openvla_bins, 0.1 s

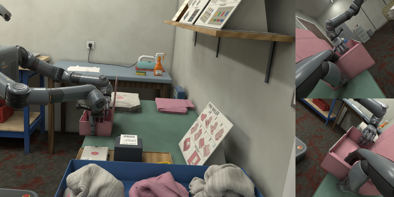R -285 171 1635, -9 97 21, -6 -22 97, 53, tips 16 13 123, 27 81 125, 6 83 125, -16 81 121. L -273 105 1856, -1 98 -19, -10 19 98, 9, tips 16 -37 123, 25 -63 124, 6 -61 123, -14 -63 121. Base. Camera 626, 8 -96 -26

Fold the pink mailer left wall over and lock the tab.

128 128 128 128 128 128 152 128 128 128 128 128 128 128 127 128 128 128 128 128 127 127 142 129 128 0 128 128 128 128 128 128 128 128 128 128 128 128 128 128 128
